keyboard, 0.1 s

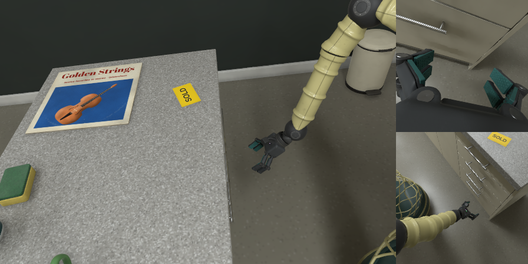R 105 1053 847, -71 70 0, 0 0 100, 112. Camera 1295, -10 71 70, 99 13 0

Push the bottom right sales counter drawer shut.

esc
